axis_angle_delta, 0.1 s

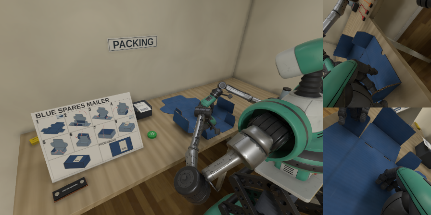R 524 -59 816, 1 0 -100, 11 99 1, 74, tips 15 1 124, 21 92 125, 4 88 124, -12 92 122, -28 93 108. L 379 109 852, 35 0 -94, 1 100 0, 38, tips 15 -24 124, 21 -100 126, 4 -53 125, -13 -54 122, -28 -104 102. Base. Camera -102 737 1456, 70 -48 -52, -55 -83 3

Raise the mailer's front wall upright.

right position: -0.1 -0.2 -1.9; rotation: -0.80 0.60 0.04 1.3; gripper: 7.1; thumb: 0.0 0.4 0.1; index: 0.0 -0.2 0.1; middle: 0.0 0.2 0.1; ring: 0.0 0.0 0.0
left position: 0.2 0.0 -0.1; rotation: 0.02 1.00 -0.02 0.2; gripper: 3.5; thumb: 0.0 -0.2 0.0; index: 0.0 -0.4 -0.2; middle: 0.0 0.2 0.0; ring: 0.0 0.3 0.0; little: 0.0 0.0 0.0
base: 0.0 0.0 0.0
